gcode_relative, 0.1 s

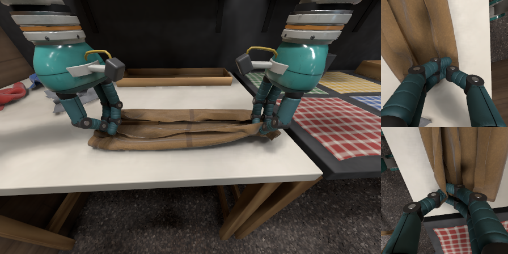R 388 -167 45, 0 0 -100, 99 -12 0, 0, tips 0 -5 146, 12 6 147, -12 6 147. L 403 157 44, -1 -1 -100, -94 35 1, 0, tips 0 -1 143, 12 4 145, -12 3 145. Base. Head -3 40. Camera 193 -4 213, 77 -4 -64, -5 -100 0

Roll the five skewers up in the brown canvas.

T1 G91 G1 X0.6 Y0.0 Z1.1 A0.0 B0.0 C0.0 S0.4
T2 G91 G1 X1.2 Y0.0 Z1.1 A0.0 B0.0 C0.5 S0.2
